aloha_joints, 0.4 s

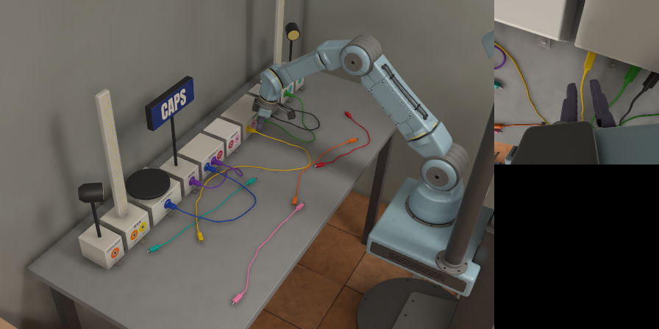R joints 2 44 1 85 -3 46 -48, 687 14 82, 21 11 -97, 49 -87 0, 19. Torso joints 464. Base. Camera -167 1444 1286, 41 -65 -64, -84 -54 1
[0.029, 0.767, 0.025, 1.479, -0.054, 0.803, -0.841, 0.26, 0.464, 0.000, 0.000, 0.000]

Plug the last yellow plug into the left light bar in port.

[0.120, 0.752, 0.151, 1.497, -0.118, 0.855, -1.126, 0.26, 0.464, 0.000, 0.000, 0.000]
